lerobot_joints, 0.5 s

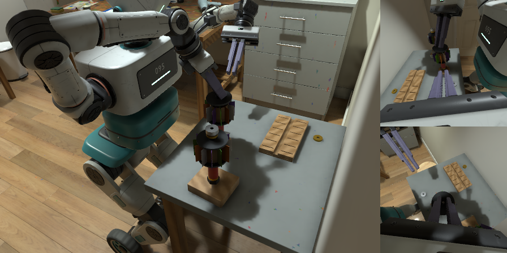R joints 153 27 -112 119 -49 52 26, 351 13 198, 28 38 -88, 81 -59 0, 17. L joints 121 94 -97 131 -38 65 -42, 316 176 184, 14 -82 -55, -98 -17 0, 8. Torso joints 200. Base. Camera 686 -653 652, -44 65 -61, 86 51 -7
{"right_j1.pos": 152.6, "right_j2.pos": 27.4, "right_j3.pos": -112.3, "right_j4.pos": 119.3, "right_j5.pos": -48.5, "right_j6.pos": 52.0, "right_j7.pos": 25.6, "right_grip.pos": 13, "left_j1.pos": 121.3, "left_j2.pos": 94.2, "left_j3.pos": -97.2, "left_j4.pos": 130.9, "left_j5.pos": -38.5, "left_j6.pos": 65.4, "left_j7.pos": -42.4, "left_grip.pos": 6, "t1.pos": 200.4, "forward.pos": 0.0, "left.pos": 0.0, "turn_left.pos": 0.0}

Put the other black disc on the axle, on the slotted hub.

{"right_j1.pos": 151.1, "right_j2.pos": 25.0, "right_j3.pos": -112.2, "right_j4.pos": 117.0, "right_j5.pos": -47.4, "right_j6.pos": 54.0, "right_j7.pos": 24.7, "right_grip.pos": 0, "left_j1.pos": 121.4, "left_j2.pos": 94.2, "left_j3.pos": -97.1, "left_j4.pos": 130.9, "left_j5.pos": -38.5, "left_j6.pos": 65.4, "left_j7.pos": -42.4, "left_grip.pos": 7, "t1.pos": 200.4, "forward.pos": 0.0, "left.pos": 0.0, "turn_left.pos": 0.0}
